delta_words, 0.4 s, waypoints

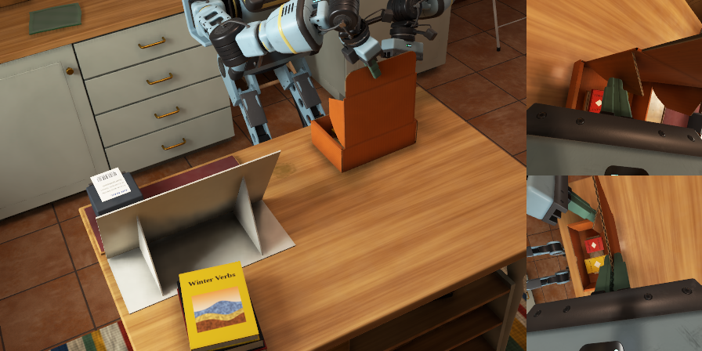R 202 883 1432, 38 91 19, 45 -1 -89, 2. L 283 986 1514, -11 79 -60, -81 -42 -41, 0. Base. Camera 1163, -5 64 77, 100 9 0

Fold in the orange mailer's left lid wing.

R right 1 down 10 near 1 tipaway 0 close 2 L left 2 near 27 tipnear 1 B500500500
